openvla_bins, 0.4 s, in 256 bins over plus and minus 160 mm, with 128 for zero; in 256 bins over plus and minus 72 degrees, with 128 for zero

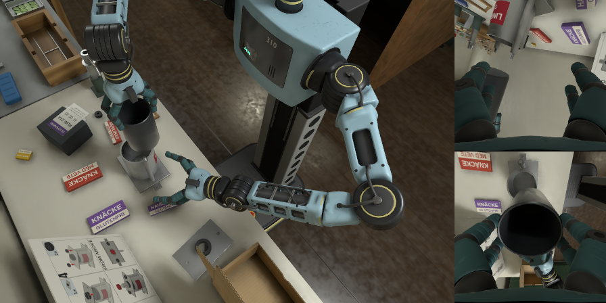R -234 -99 824, -1 50 86, 80 -52 31, 74, tips 19 -45 131, 19 46 131, -19 45 131, -19 -46 131. L -162 73 901, -87 -12 47, -23 96 -17, 108, tips 19 62 131, 19 -62 131, -19 -62 131, -19 62 132. Base. Camera 1839, 3 -51 -86

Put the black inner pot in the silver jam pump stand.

107 128 144 127 127 129 136 128 128 128 128 128 128 128 128 128 128 128 128 146 166 138 132 152 85 247 128 128 128 128 128 128 128 128 128 128 128 128 128 128 128
